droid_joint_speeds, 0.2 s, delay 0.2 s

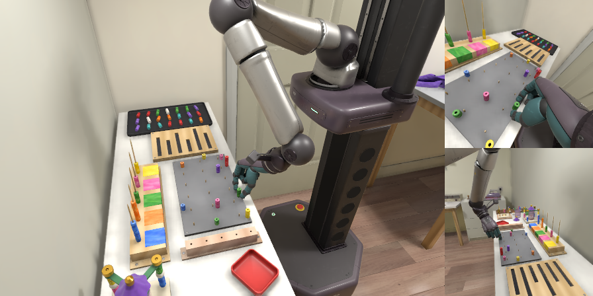R joints -5 70 43 118 81 -81 25, 396 138 22, 34 7 -94, 20 -98 0, 12, tips 15 28 125, 15 66 126, 6 44 74, -10 40 66, -21 39 60. Torso joints 755. Base. Camera 614 699 611, -23 -78 -59, -96 29 -1

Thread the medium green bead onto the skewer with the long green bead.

[0.00, 0.00, 0.00, 0.00, 0.00, 0.00, 0.00, 0.90, -0.002, 0.017, 0.000, 0.005, -0.015, -0.001, 0.000, 0.000, 0.000, 0.000, 0.000, 0.000, 0.000, 0.000, 0.000, 0.000, 0.000, 0.000, 0.00]
